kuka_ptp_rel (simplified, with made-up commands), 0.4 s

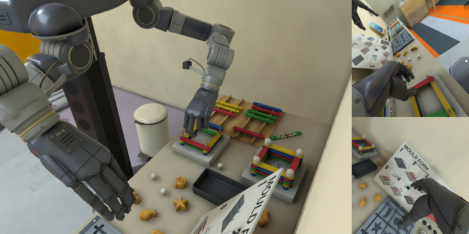R joints 99 74 -53 103 82 -91 -3, 371 -473 1053, 0 0 -100, 100 0 0, 96, tips 15 -12 123, 21 106 124, 4 106 125, -13 107 122, -28 104 102. L joints 20 68 -83 92 89 -66 -33, 382 -72 887, -3 0 -100, 17 99 0, 22, tips 15 -28 125, 24 -65 125, 7 -65 125, -9 -41 66, -21 -39 59. Torso joints 546. Base. Camera 629 -660 1397, -38 72 -58, 90 43 -7

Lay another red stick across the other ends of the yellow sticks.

R: PTP_REL {A1 -0.03, A2 0.09, A3 0.07, A4 -0.07, A5 0.08, A6 -0.05, A7 0.01}
L: PTP_REL {A1 6.01, A2 1.32, A3 4.85, A4 -7.46, A5 5.90, A6 -6.97, A7 -13.12}
L: GRIP(22.2)
